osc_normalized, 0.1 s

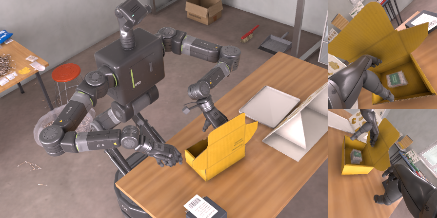R 470 -228 168, 13 12 -98, 75 64 18, 41, tips 15 8 124, 15 86 125, 6 44 76, -10 40 66, -22 39 59. L 503 8 156, -7 0 -100, -100 -1 7, 96, tips 15 13 123, 21 -106 124, 4 -107 125, -13 -107 122, -28 -104 102. Base. Camera 1273 -872 1381, -58 47 -66, 70 71 -11

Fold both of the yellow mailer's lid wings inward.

[0.000, 0.000, 0.000, 0.000, 0.000, 0.000, -0.56, 0.000, -0.043, -0.005, 0.013, 0.029, -0.002, -0.004, 0.130, 0.102, -0.009, 0.123, 0.145, -0.006, 0.053, 0.130, 0.000, 0.000, 0.000, 0.000, 0.000, 0.000, -1.00, 0.000, 0.000, 0.000, 0.000, 0.000, 0.000, 0.000, 0.000, 0.000, 0.000, 0.000, 0.000, 0.000, 0.000, 0.000, 0.000, 0.000, 0.000]
